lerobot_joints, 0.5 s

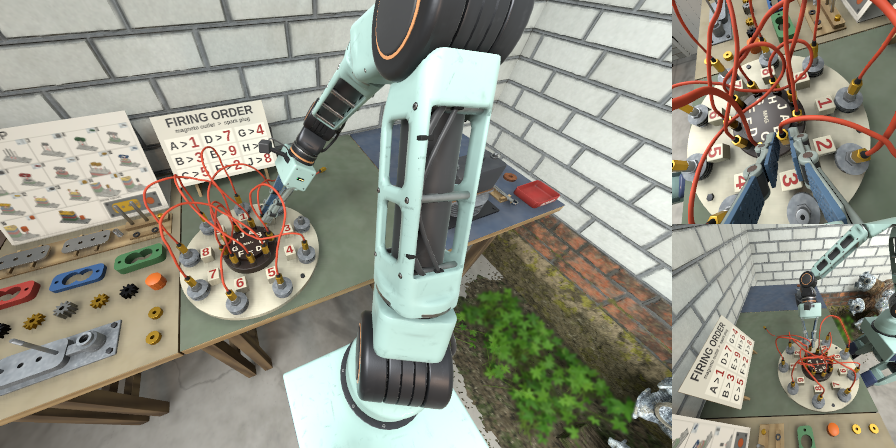R joints 28 24 24 111 34 56 -117, 472 105 112, 0 60 -80, 100 -1 0, 16. Torso joints 305. Base. Camera -8 106 587, 60 -25 -76, -38 -92 0
{"j1.pos": 27.8, "j2.pos": 23.7, "j3.pos": 23.6, "j4.pos": 111.0, "j5.pos": 33.8, "j6.pos": 56.0, "j7.pos": -116.5, "grip.pos": 11, "t1.pos": 304.9, "forward.pos": 0.0, "left.pos": 0.0, "turn_left.pos": 0.0}

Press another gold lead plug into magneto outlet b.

{"j1.pos": 28.0, "j2.pos": 24.7, "j3.pos": 24.1, "j4.pos": 111.5, "j5.pos": 34.7, "j6.pos": 55.0, "j7.pos": -117.9, "grip.pos": 0, "t1.pos": 304.9, "forward.pos": 0.0, "left.pos": 0.0, "turn_left.pos": 0.0}
